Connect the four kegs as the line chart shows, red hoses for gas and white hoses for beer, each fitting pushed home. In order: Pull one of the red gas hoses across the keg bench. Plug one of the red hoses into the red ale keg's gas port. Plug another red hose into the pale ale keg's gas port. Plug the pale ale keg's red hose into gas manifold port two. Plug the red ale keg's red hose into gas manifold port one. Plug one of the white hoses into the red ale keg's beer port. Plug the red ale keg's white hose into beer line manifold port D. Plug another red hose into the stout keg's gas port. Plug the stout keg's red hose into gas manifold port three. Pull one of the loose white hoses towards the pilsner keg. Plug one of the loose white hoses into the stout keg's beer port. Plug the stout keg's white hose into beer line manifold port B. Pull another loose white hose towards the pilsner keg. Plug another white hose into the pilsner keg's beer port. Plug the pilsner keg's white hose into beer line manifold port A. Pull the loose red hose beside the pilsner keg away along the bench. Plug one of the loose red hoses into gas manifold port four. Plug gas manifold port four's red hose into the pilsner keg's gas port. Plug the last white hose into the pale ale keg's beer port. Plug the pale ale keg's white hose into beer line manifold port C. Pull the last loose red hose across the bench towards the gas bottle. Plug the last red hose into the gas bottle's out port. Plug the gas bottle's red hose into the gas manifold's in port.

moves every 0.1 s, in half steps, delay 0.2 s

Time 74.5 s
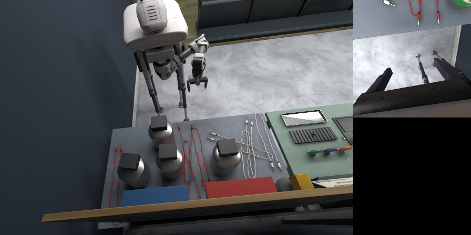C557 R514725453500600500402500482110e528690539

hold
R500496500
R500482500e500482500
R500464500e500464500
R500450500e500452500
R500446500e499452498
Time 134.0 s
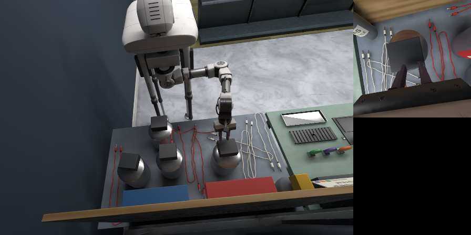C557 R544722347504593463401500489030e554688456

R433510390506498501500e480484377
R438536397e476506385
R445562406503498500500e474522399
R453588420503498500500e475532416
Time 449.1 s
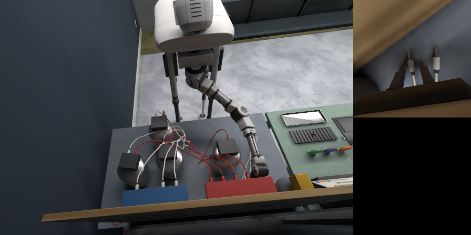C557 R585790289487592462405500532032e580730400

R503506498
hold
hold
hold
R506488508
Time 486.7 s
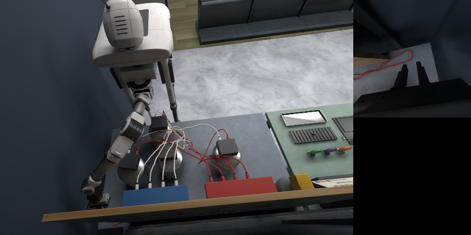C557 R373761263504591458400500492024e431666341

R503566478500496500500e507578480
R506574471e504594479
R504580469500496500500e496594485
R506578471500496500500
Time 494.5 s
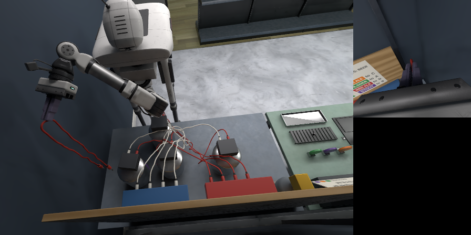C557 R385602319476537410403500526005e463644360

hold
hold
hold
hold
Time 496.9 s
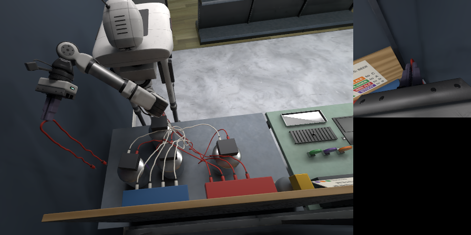C557 R385602319476537410403500526005e463644360

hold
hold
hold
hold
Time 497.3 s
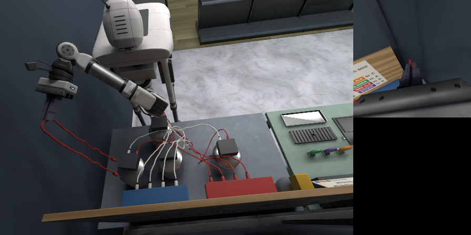C557 R385602319476537410403500526005e463644360

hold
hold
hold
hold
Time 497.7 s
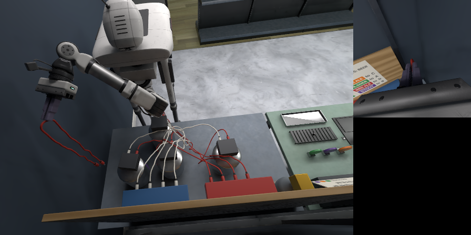C557 R385602319476537410403500526005e463644360

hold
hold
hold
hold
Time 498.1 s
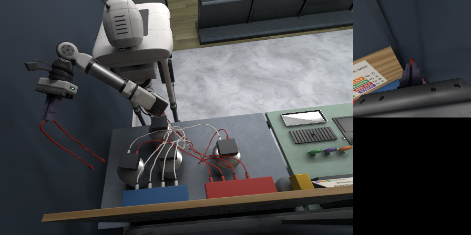C557 R385602319476537410403500526005e463644360

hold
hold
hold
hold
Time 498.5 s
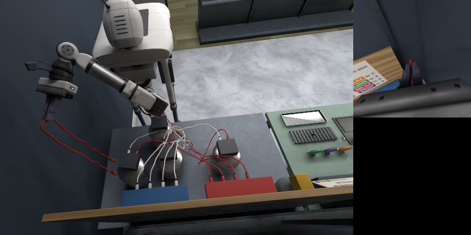C557 R385602319476537410403500526005e463644360

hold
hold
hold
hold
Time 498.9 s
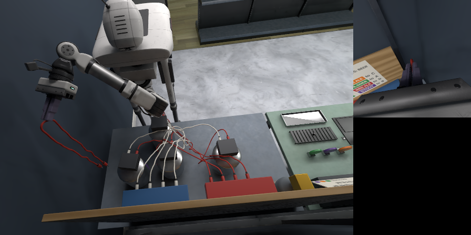C557 R385602319476537410403500526005e463644360

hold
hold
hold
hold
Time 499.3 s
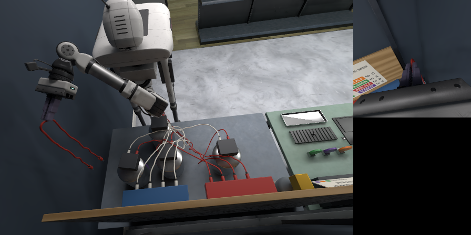C557 R385602319476537410403500526005e463644360

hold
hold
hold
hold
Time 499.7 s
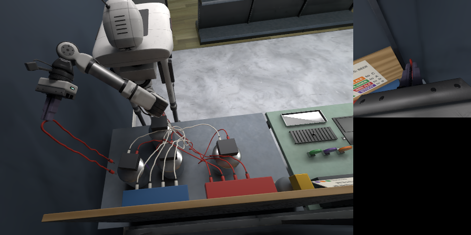C557 R385602319476537410403500526005e463644360

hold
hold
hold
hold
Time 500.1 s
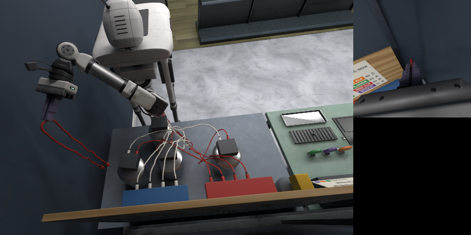C557 R385602319476537410403500526005e463644360

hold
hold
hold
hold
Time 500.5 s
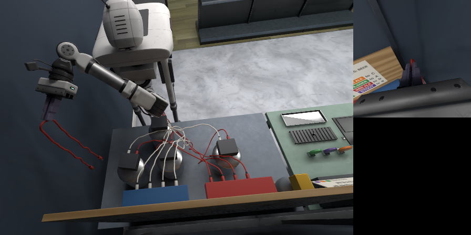C557 R385602319476537410403500526005e463644360

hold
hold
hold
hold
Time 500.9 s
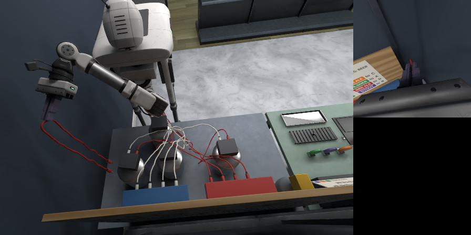C557 R385602319476537410403500526005e463644360

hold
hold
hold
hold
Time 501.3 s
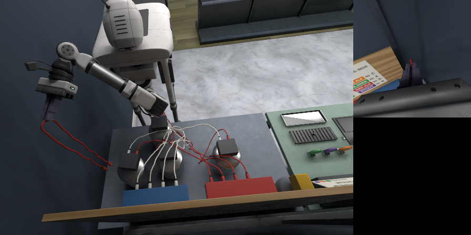C557 R385602319476537410403500526005e463644360

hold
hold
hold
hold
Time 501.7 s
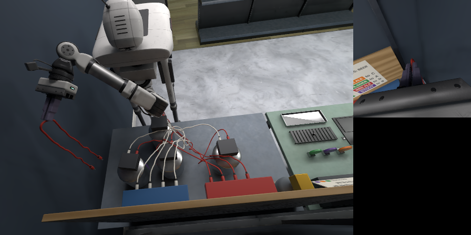C557 R385602319476537410403500526005e463644360

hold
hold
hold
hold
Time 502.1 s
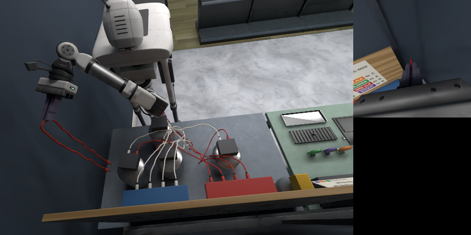C557 R385602319476537410403500526005e463644360

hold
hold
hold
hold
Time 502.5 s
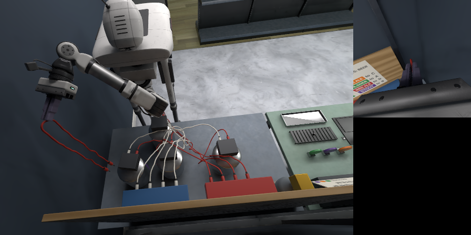C557 R385602319476537410403500526005e463644360

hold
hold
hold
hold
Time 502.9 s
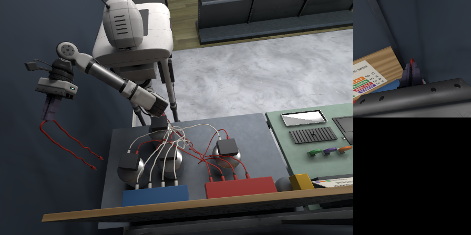C557 R385602319476537410403500526005e463644360

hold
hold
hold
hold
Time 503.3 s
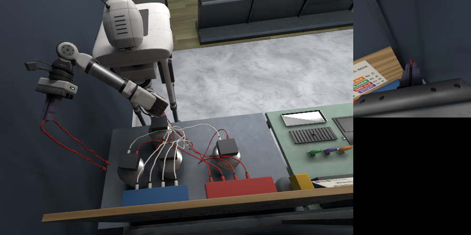C557 R385602319476537410403500526005e463644360

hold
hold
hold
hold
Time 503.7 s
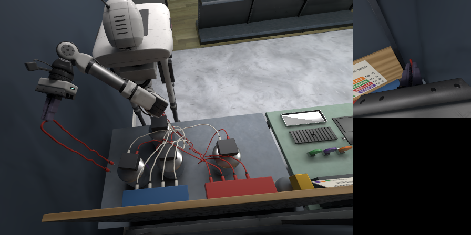C557 R385602319476537410403500526005e463644360

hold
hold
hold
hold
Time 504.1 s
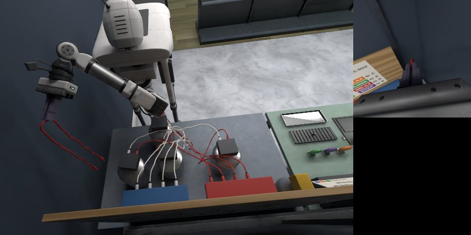C557 R385602319476537410403500526005e463644360

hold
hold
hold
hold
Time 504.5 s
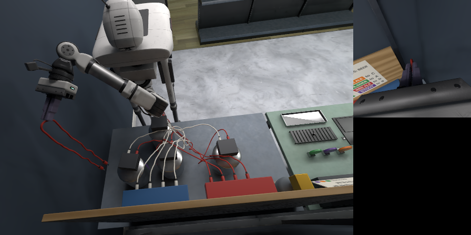C557 R385602319476537410403500526005e463644360

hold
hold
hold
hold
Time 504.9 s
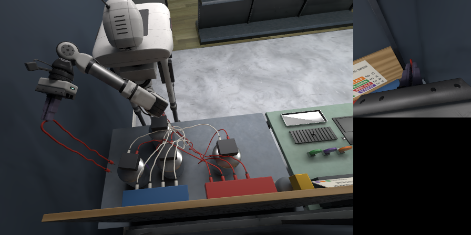C557 R385602319476537410403500526005e463644360

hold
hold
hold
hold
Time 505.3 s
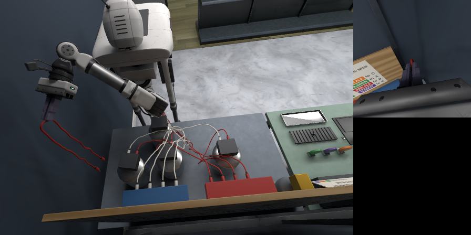C557 R385602319476537410403500526005e463644360

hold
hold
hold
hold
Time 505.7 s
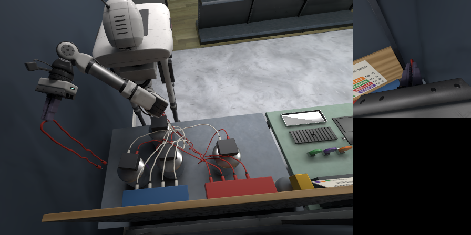C557 R385602319476537410403500526005e463644360

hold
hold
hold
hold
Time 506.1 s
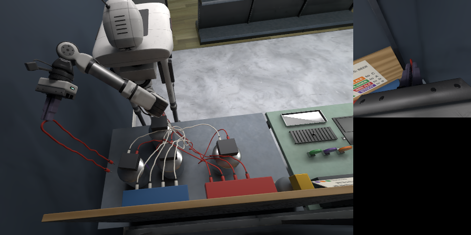C557 R385602319476537410403500526005e463644360

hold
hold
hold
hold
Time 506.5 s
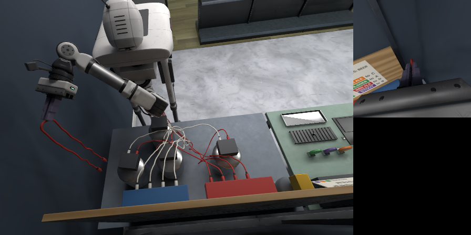C557 R385602319476537410403500526005e463644360

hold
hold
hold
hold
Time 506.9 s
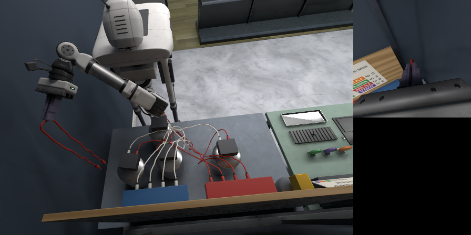C557 R385602319476537410403500526005e463644360

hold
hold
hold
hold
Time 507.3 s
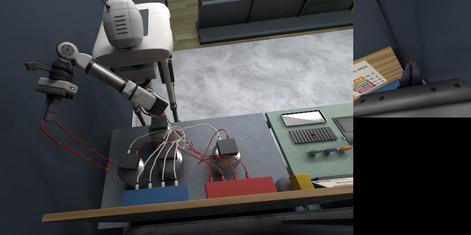C557 R385602319476537410403500526005e463644360

B500502500
B499505500
B498508500
B497511500
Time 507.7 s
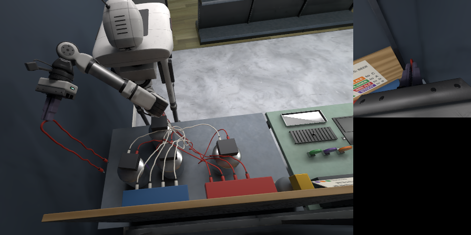C557 R385602319476537410403500526005e463644360

R501498502 B496514500
B495517500
B495520500
B494524500
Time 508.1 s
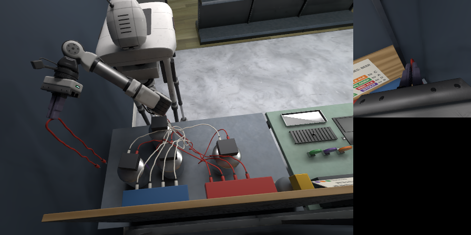C557 R391602321476537410403500526005e469644362

B494526500
B493529500
B492531500
B491534500
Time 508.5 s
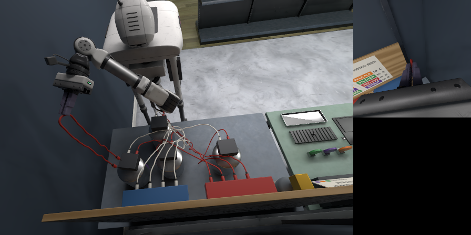C557 R401602324476537410403500526005e479644366

B491536500
B491538500
B490540500
B489541500
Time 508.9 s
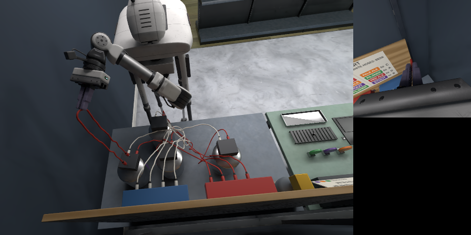C557 R415602329476537410403500526005e493644370

B489543500
B489545500
B489546500
B488547500
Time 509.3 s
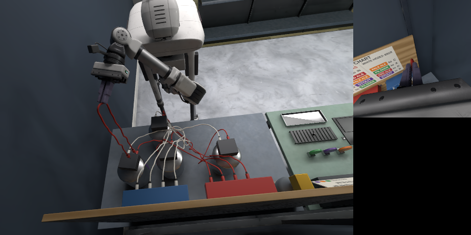C557 R432602335476537410403500526005e510644376

B488547500
B488548500
B488549500
B488549500
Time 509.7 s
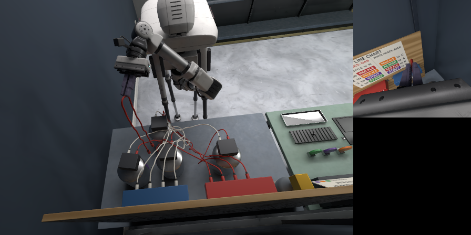C557 R453602342476537410403500526005e528644383

B488549500
B488548500
B488548500
B488547500
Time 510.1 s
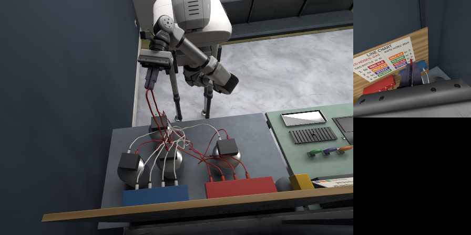C557 R470602348476537410403500526005e548644389

B488546500
B488545500
B489544500
B489543500
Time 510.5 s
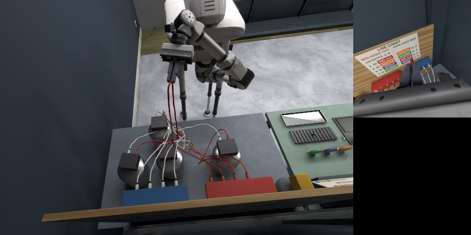C557 R489602355476537410403500526005e566644396

B490541500
B490539500
B491536500
B491534500
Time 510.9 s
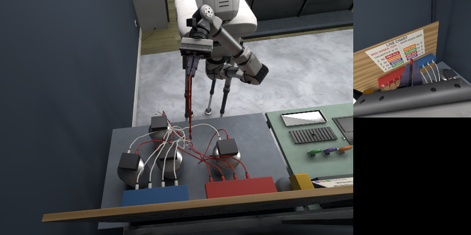C557 R505602360476537410403500526005e583644402

B492532500
B493530500
B494527500
B494524500
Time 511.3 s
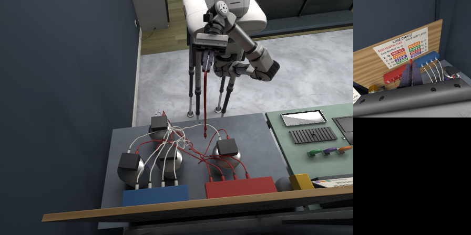C557 R518602365476537410403500526005e596644406

B494521500
B495518500
B496515500
B497512500
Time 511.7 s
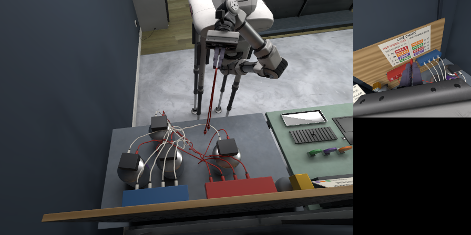C557 R527602368476537410403500526005e604644409

B498509500
B499506500
hold
hold
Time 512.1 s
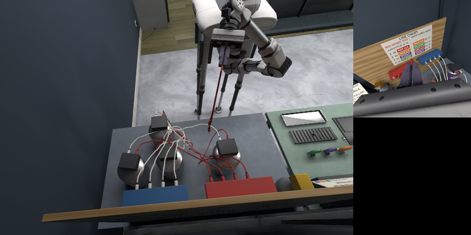C557 R531602369476537410403500526005e608644410

hold
hold
hold
hold
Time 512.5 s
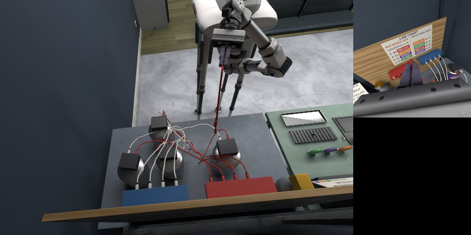C557 R530602369476537410403500526005e608644410

hold
hold
hold
hold
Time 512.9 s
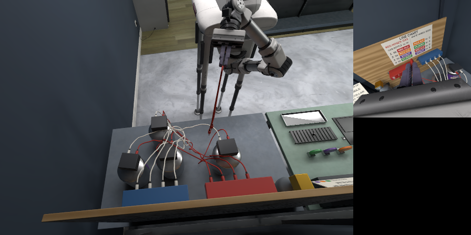C557 R531602369476537410403500526005e608644410

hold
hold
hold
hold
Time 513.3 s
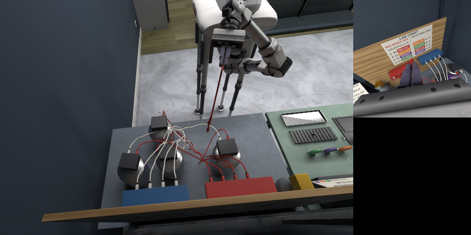C557 R531602369476537410403500526005e608644410

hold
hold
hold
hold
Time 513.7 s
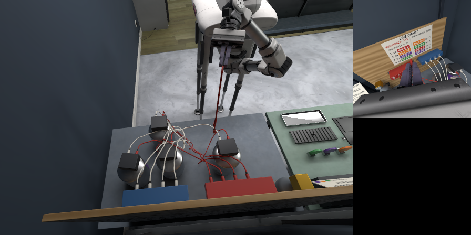C557 R531602369476537410403500526005e608644410

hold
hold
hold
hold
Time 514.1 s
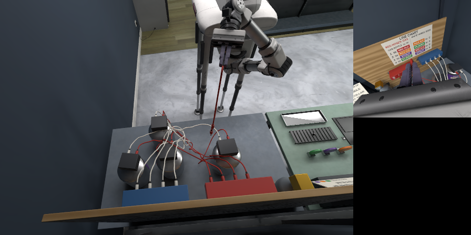C557 R531602369476537410403500526005e608644410

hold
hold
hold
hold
